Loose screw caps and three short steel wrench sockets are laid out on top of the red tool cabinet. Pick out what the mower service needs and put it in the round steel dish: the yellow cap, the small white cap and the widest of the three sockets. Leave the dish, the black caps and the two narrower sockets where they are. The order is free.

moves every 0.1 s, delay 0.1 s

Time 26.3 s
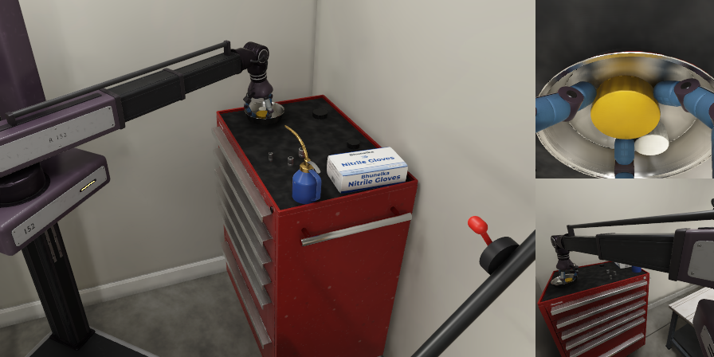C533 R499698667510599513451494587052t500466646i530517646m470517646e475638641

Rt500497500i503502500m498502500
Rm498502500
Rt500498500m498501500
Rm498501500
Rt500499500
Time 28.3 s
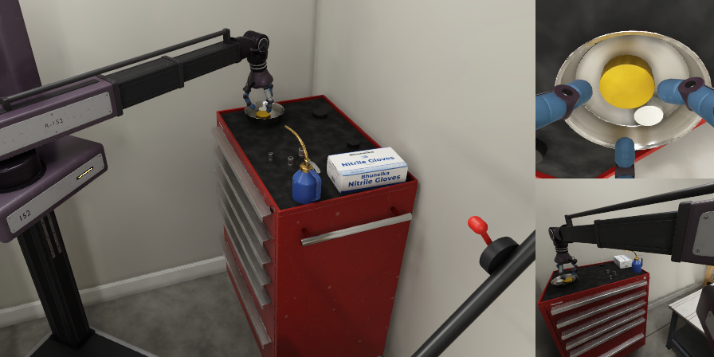C533 R499689665511599513452494588057t500464646i532518646m468519646e475628640

R528498445505517499500t500504500i496498500m504497500
R532497439506519499500t500504500i496498500m504498500
R533497436506520499500t500504500m504498500
R534497435506520498500i497498499m504498499
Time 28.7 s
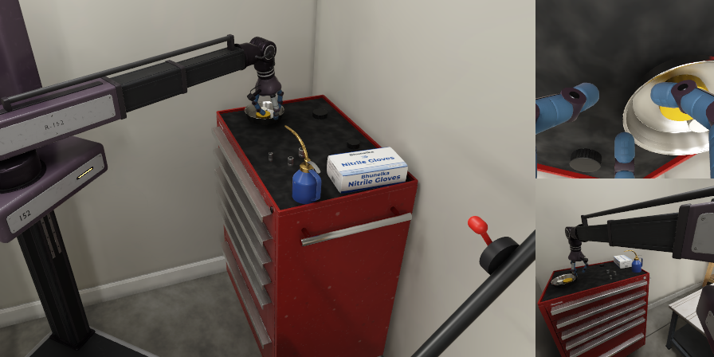C533 R508688648514598516469489594046t500469646i527516646m473516646e479628625

R533497435506520498500i499499500m501499500
R533497436506520498500t500502499i497498499m503498499
R533497436506520499500t500506498i492495497m508495497
R533497436506521499500t500501500i499500500m501500500
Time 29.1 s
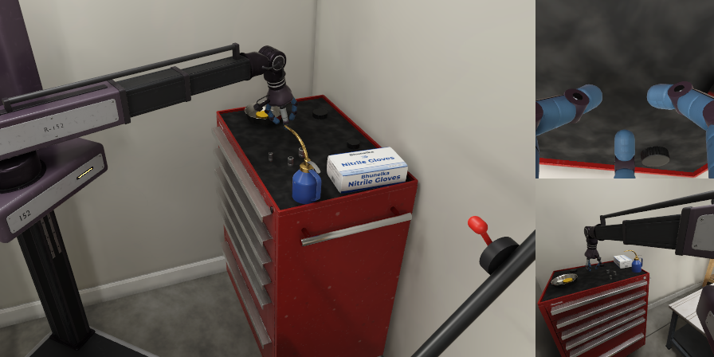C533 R518687628520596519490483598040t500472646i524514645m476514646e484628604

R533497437506520498500t500498501i502502501m497502501
R527497446505517498500i504503502m495503502
R521497459504513498500t500498501
R513499475502508499500
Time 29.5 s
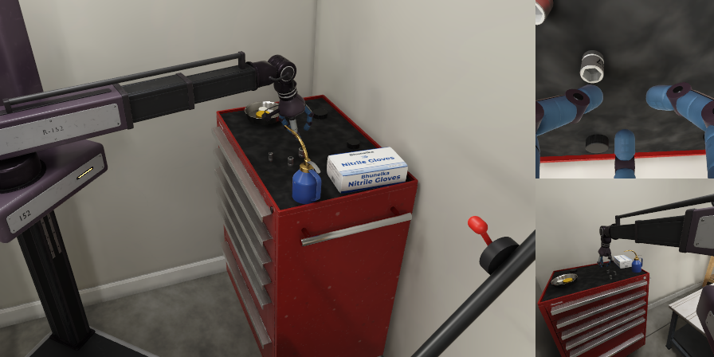C533 R528686608526594520510476597041t500471646i524514646m476514646e490628585

hold
hold
hold
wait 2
R499505500e500505500
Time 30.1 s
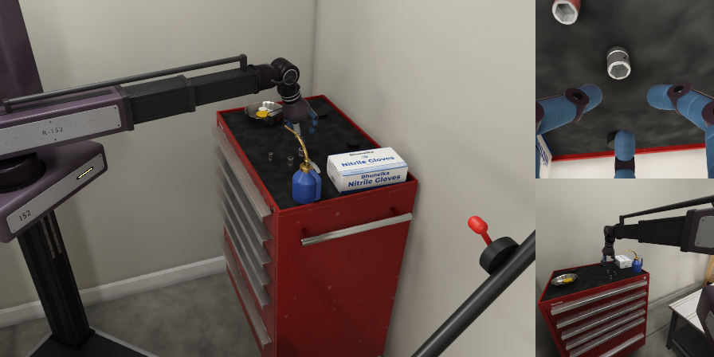C533 R530686604527594520515475596042t500471647i525515646m475515646e491628580

R500513500e500513500
R500523500e501522501
R500531500e502528502
R500534500e502530502
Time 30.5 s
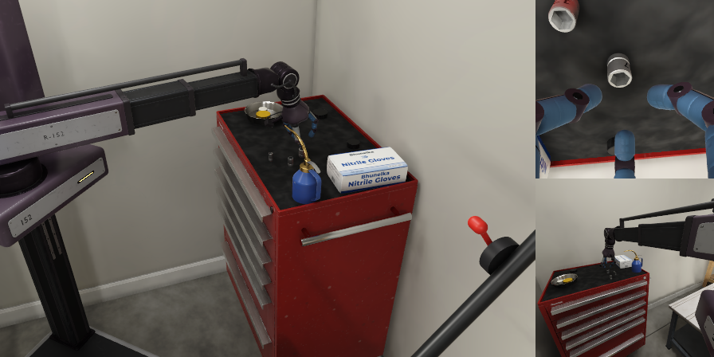C533 R530690604528594520515475596042t500471647i525515646m475515646e491631580

R500532500e501530501
R500526500e500526500
hold
hold
